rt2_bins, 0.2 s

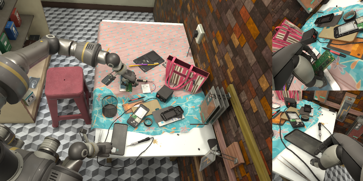R 530 177 49, -12 42 -90, 97 25 -1, 5, tips 12 27 105, 13 52 105, 5 37 62, -8 34 55, -18 33 50. L 556 532 65, -1 -1 -100, -99 -14 1, 19, tips 14 -17 91, 14 -60 92, 5 -37 54, -8 -35 48, -18 -35 44. Camera 663 -177 1022, -5 58 -81, 97 22 10

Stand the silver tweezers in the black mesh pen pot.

0 116 127 125 131 127 115 241 128 128 128 128 128 128 128 128 128 128 128 128 128 128 128 116 151 115 129 128 138 243 128 128 128 128 128 128 128 128 128 128 128 128 128 128 128
